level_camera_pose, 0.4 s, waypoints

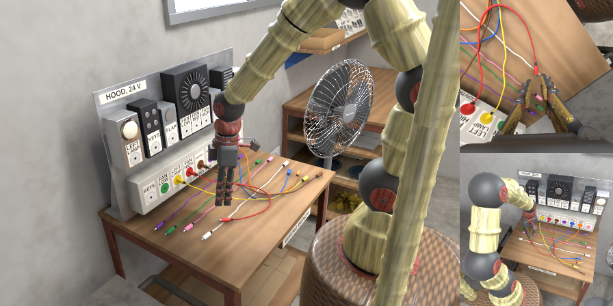R -48 583 834, -11 99 -3, 18 -1 -98, 20. Camera 679, -2 47 88, 100 4 0
R488646458489599497518499402020

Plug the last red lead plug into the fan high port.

R490652459
